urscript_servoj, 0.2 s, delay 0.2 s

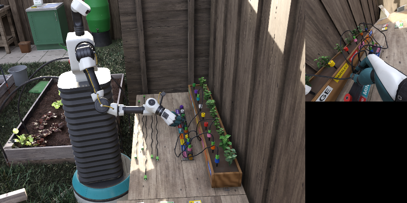R joints 6 27 77 -31 -37 136, 546 -509 81, 86 2 -51, 4 -100 1, 0, tips 20 39 125, 18 53 126, 6 45 63, -10 43 56, -22 42 51. Torso joints 420. Base. Camera 118 -2049 1066, 14 87 -47, 98 -19 -6
servoj([0.1111, 0.4667, 1.3375, -0.5399, -0.6409, 2.3765])
rq_move(255)
set_thumb([0.020, 0.039, 0.125])
set_index([0.018, 0.053, 0.126])
set_middle([0.006, 0.045, 0.063])
set_ring([-0.010, 0.043, 0.056])
set_little([-0.022, 0.042, 0.051])
set_torso([0.420])
set_base([0.000, 0.000, 0.0000])

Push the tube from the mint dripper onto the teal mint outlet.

servoj([0.1160, 0.4483, 1.2904, -0.5512, -0.6229, 2.3821])
set_thumb([0.017, 0.062, 0.115])
set_index([0.020, 0.030, 0.116])
set_little([-0.021, 0.042, 0.051])
set_base([0.000, 0.000, -0.0002])
